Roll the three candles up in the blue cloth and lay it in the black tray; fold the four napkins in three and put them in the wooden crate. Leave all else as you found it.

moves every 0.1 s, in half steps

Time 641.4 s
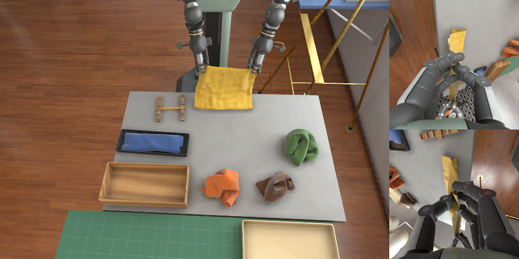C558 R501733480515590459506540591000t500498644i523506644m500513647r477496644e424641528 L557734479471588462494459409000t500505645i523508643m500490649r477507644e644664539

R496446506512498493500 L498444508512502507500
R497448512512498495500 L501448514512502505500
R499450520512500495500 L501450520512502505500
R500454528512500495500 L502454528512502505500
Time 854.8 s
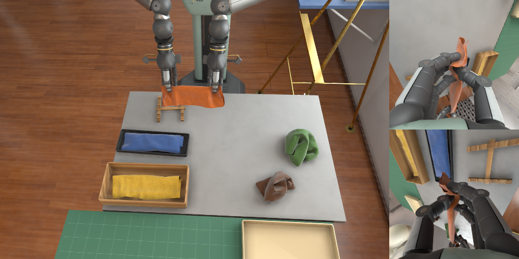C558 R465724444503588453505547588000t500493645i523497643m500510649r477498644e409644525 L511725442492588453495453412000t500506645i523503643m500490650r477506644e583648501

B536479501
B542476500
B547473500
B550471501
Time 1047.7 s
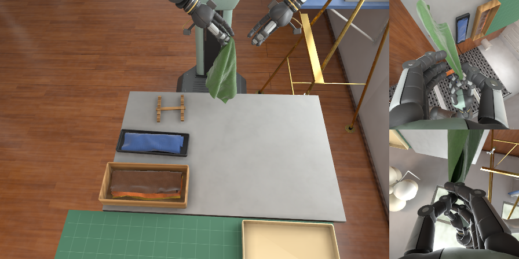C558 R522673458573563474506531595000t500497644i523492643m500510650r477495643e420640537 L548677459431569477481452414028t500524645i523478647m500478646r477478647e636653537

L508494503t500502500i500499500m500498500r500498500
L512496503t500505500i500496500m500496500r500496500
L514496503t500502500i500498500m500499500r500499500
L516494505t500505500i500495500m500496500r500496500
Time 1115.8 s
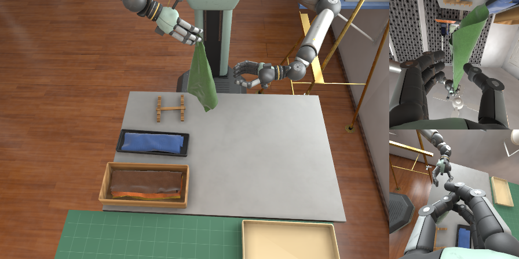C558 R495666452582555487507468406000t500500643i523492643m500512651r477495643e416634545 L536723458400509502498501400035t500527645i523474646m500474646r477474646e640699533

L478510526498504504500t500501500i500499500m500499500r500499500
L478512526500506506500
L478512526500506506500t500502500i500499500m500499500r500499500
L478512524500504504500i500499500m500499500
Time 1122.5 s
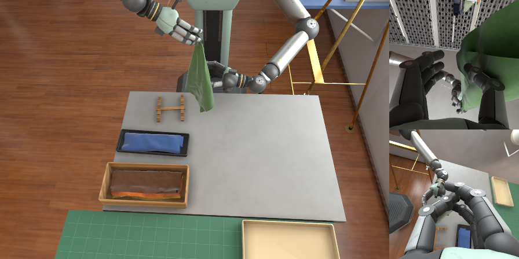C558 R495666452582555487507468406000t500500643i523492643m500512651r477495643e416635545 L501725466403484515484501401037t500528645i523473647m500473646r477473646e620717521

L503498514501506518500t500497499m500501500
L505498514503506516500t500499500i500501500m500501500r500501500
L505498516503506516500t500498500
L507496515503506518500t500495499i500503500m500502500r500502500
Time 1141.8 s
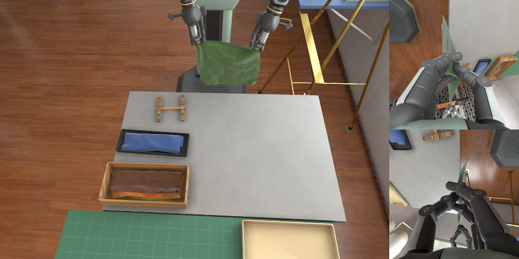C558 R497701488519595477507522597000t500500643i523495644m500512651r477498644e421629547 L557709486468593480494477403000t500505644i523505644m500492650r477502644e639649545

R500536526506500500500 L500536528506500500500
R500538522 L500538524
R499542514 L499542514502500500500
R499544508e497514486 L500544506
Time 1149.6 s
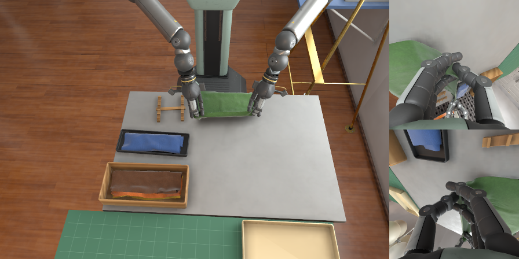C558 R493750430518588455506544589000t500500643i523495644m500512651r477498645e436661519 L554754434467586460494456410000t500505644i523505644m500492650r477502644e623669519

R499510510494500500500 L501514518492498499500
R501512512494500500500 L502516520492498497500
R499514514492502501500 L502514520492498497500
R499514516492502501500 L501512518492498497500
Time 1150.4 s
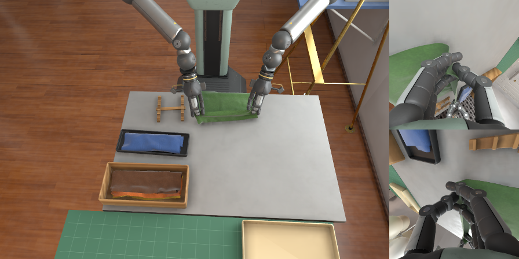C558 R494756436517582446506554584000t500500643i523495644m500512651r477498645e431663520 L555760441472581449495446416000t500505644i523505644m500492650r477502644e629673523

R500512524492502503500e488516499 L499508518492498497500
R502512524492500503500e484522499 L499508518492498497500
R500514524492500501500 L499508516492496497500
R500510522492500501500 L499508516494496496500
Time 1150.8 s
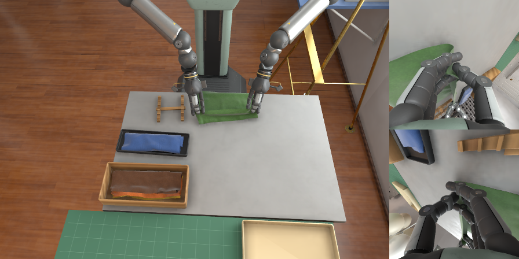C558 R494759440515579441506559581000t500500643i523495644m500512651r477498645e428666520 L555762444475579444496441419000t500505644i523505644m500492650r477502644e631674524

R500510524494502502500 L501506518494498496500
R500512524494502502500 L501506518494498496500
R502510522494500500500 L499506516494498498500
R500510520494500500500 L499504514494498498500
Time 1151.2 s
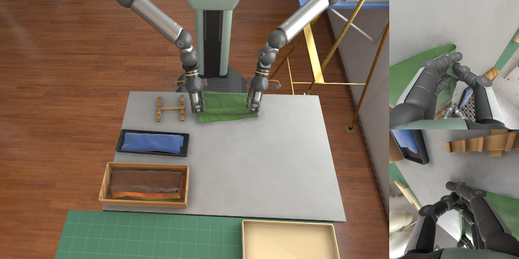C558 R495762444514577438506562578000t500500643i523495644m500512651r477498645e427667520 L555763447477577440496438422000t500505644i523505644m500492650r477502644e632675524

R499508516 L499504512
R499504512496500500500 L501502508496498498500
L500500506
hold
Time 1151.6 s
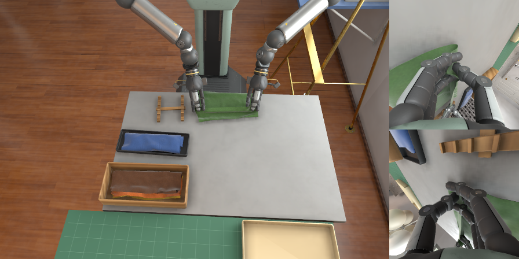C558 R495763447514575435505565576000t500500643i523495644m500512651r477498645e427667520 L555764449479575437496435424000t500505644i523505644m500492650r477502644e632676525

R498498502
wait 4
L500500500
hold
L500498502
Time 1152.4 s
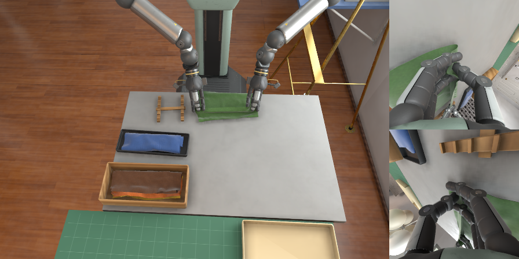C558 R495763447514575435505565576000t500500643i523495644m500512651r477498645e426667520 L555765449479575438496435424000t500505644i523505644m500492650r477502644e632676525

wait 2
R500498504 L500498504
R500498506 L501498508
R501500510498502502500 L501498512498500498500
R499500512 L501498512
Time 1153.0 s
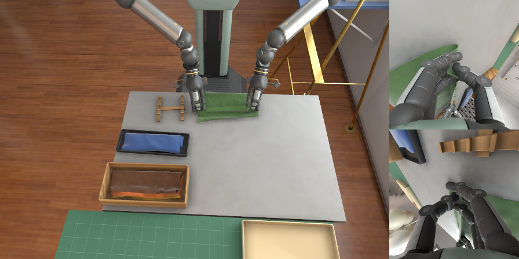C558 R495763448513575435505565576000t500500643i523495644m500512651r477498645e427667520 L556765449479575437496435424000t500505644i523505644m500492650r477502644e633676525

R501500514498500502500 L503498514498500498500
R499498512 L501498514498500498500
R499500512498502502500 L501498514498500498500
R501500512 L501498514498500498500
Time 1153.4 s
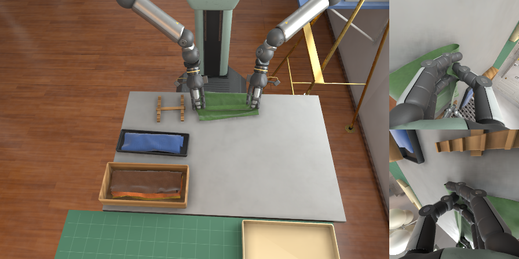C558 R495764450512574434505566575000t500500643i523495644m500512651r477498645e428667520 L556764452479574436495434425000t500505644i523505644m500492650r477502644e634677526

R501500512498500502500 L503500512498500498500
L501498508
R498498504 L500498506
hold
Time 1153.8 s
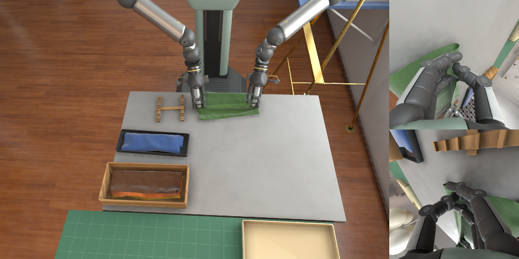C558 R496764452511574433504567574000t500500643i523495644m500512651r477498645e428667520 L556765454480574435495433426000t500505644i523505644m500492650r477502644e635677527

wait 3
R498500504i500501500 Lt500493496m500514494r500499500
Rt500500499i500504501m500487494r500503501 L498496502t500496498i500496501m500510495r500496501
R498498504498502500500t500498501i500506502m500489495r500504501 L498496502498498498500t500499500i500493502m500507496r500495502
R500498504t500492502i500511502m500495496r500508502 L498496502t500505501i500487503m500500497r500491502
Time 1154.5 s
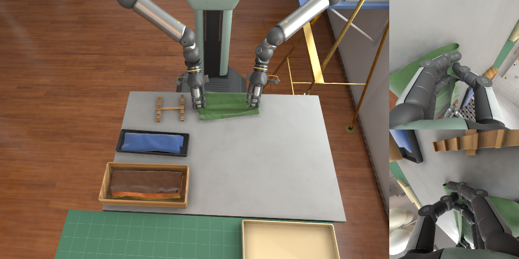C558 R496764452511574433505567574000t500500643i523497645m500512651r477499645e428667520 L556764454480574435495433426000t500505644i523503644m500491650r477500645e634677527

Rt500495502i500506501m500492495r500504501 L498496502t500503501i500492502m500503497r500495502e491494493
R500498504t500491502i500507501m500495495r500507501 L498496504500498500500t500506501i500492501m500500497r500492501
R500498506500500502500t500494502i500503501m500493496r500504501 L498494506t500503501i500497501m500501498r500495501
R503498508502502502500t500492501i500505500m500497496r500508501 L499494510500498498500t500507500i500495500m500497498r500492500
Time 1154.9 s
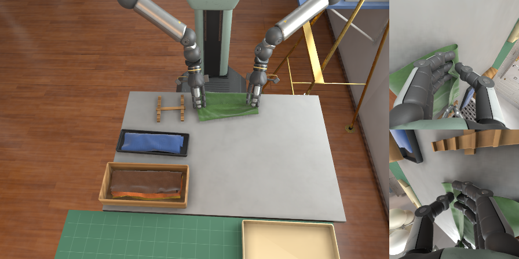C558 R496764453510573433505567574000t500491645i523506647m500508647r477506646e429667520 L556764454482573435496433426001t500510645i523492647m500491646r477491647e634676526

R503496510502502502500t500495501i500502500m500498498r500504501 L499494510500498496500t500502500i500498500m500499500r500498500
R503494512502502502500t500493500i500505500m500503499r500505500 L497496512502498496500t500504500i500495500m500495501r500497500
R503494512502502502500t500499499i500503500m500504501r500501500 L497496514t500501500i500497500m500497501r500499500
R503496512502502502500t500498499i500505500m500507502r500504500 L499496516502498498500t500504500i500494500m500494500r500496500
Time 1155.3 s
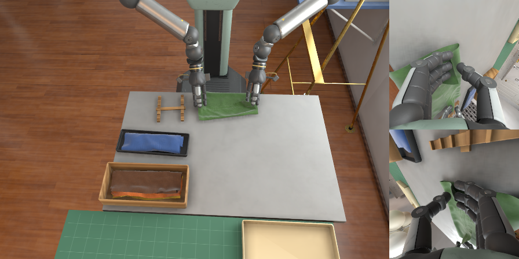C558 R497763455508575434505566575006t500485646i523510647m500509645r477511647e431666519 L556764457484574435495434425008t500514645i523488647m500488646r477487647e633675526

R503496514502502504500t500501499i500503500m500504502r500502500 L499496516502498498500t500501500i500498500m500498500r500499500
R503496514t500497500i500505500m500506501r500505500 L499496516502498498500t500504500i500496500m500496500r500497500
R503498510502502502500t500499500i500502500m500502500r500502500 L499496514502498498500t500502500i500499500m500499500r500499500
R503498508t500496500i500505500m500505500r500504500 L499496512502498498500t500505500i500496500m500496500r500496500
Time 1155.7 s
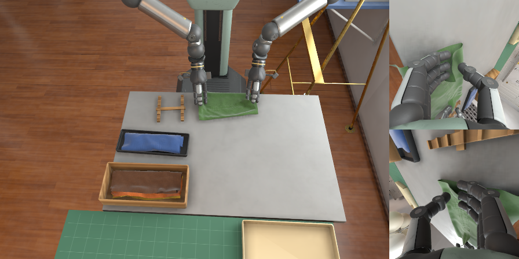C558 R498763457506576435505565576013t500484645i523514647m500514646r477515647e433666519 L557763460486575436495435424015t500517645i523484647m500484646r477484647e632674525

R500498506500502502500t500493500i500507500m500507500r500507500 L499496508t500507500i500493500m500493500r500493500
Rt500493500i500507500m500508500r500507500
R500498504i500505500
Rt500497500 L498498502
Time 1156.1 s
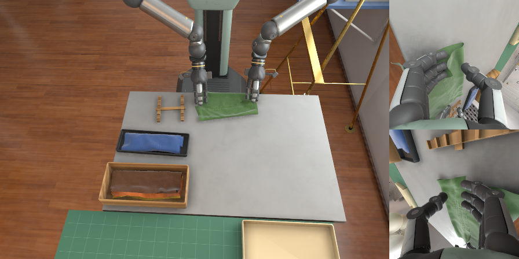C558 R498763457504576435505565576026t500478645i523521647m500522646r477521647e434665518 L557763461487576436495435424027t500523645i523478647m500478646r477478647e632673525

hold
hold
hold
R500498502502502500500t500499500i500501500m500501500r500501500 L498498504502498498500t500501500i500499500m500499500r500499500
R502496504506502502500e512494499 L496498506506498496500t500502500
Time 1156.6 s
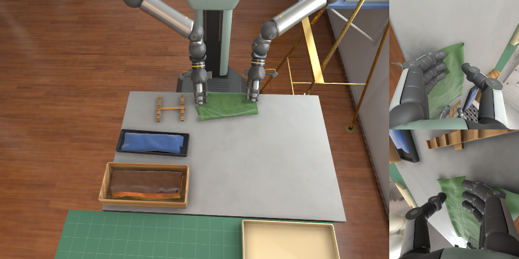C558 R498763458504576436505564577029t500476645i523522647m500523646r477522647e435665518 L557763461487576437495436424029t500524645i523477647m500477647r477477647e631673525

R504496506508502501500t500497500i500503500m500502500r500503500e516490499 L495496508508498495500t500503500i500497500m500497500r500497500
R504496506510504503500t500499500i500501500m500501500r500501500 L493496511510496495500t500501500i500499500m500499500r500499500
R506498506512504505500t500496500i500504500m500503500r500504500 L491498511511496493500t500504500i500496500m500497500r500497500
R507500507512504505500t500499500i500501500m500501500r500501500 L493500511511496493500t500501500i500499500m500499500r500499500
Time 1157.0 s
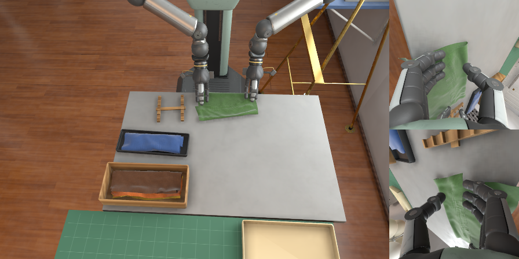C558 R499763458501581442505558581033t500474645i523525647m500525647r477525647e439663518 L556763463492581442495442419033t500526645i523475647m500475647r477475647e626670521

R505504508512502503500t500496500i500504500m500504500r500504500 L493502509512496495500t500504500i500496500m500496500r500496500
R504504506512502503500t500499500i500501500m500501500r500501500 L492502505512496495500t500501500i500499500m500499500r500499500
R502502504510502503500t500496500i500503500m500504500r500504500 L494502504510498495500t500504500i500497500m500497500r500497500
R502502504506502502500 L494502504508498497500
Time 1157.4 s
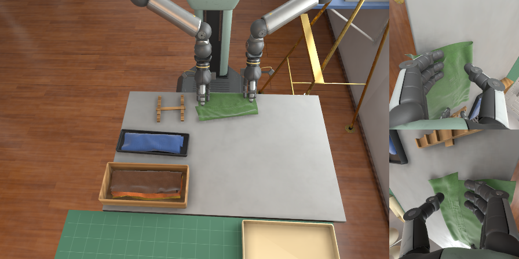C558 R500764459498586449505551586038t500471645i523527647m500527647r477527647e442664517 L554764464496586449494449414038t500529645i523473647m500473647r477473647e621669518

Ri500502500m500502500 Lm500498500
hold
hold
hold
R498500502 L498500502
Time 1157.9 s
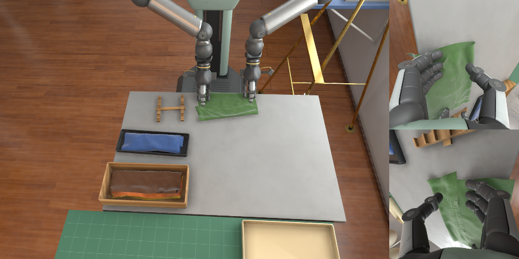C558 R501764460497587450506550586043t500469645i523529647m500529647r477530647e443664517 L554764464497587450495450413043t500531645i523471647m500471647r477471647e620668518

L498502502
R500502502 L498502502
R500502502 L498502502
R498502502 L500502502
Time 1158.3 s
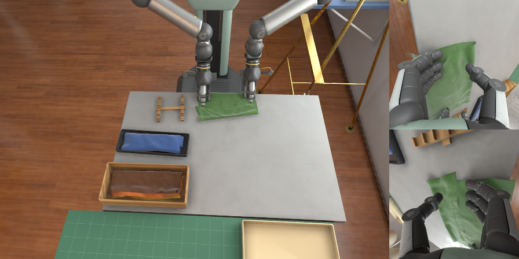C558 R501765460497587450506550586043t500469645i523529647m500529647r477530647e443664517 L554765464497587450495450413043t500531645i523471647m500471647r477471647e620669518

R498502502 L500502502
hold
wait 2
R498500502 L498500502
R498502502
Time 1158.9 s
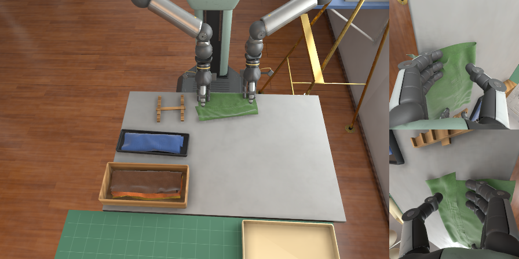C558 R501766460497587450506550586043t500469645i523529647m500529647r477530647e443665517 L554766464497587450495450413043t500531645i523471647m500471647r477471647e620669517

L498502502
R500502502 L500502502
L500502502
Ri500501500r500501500 Lr500499500
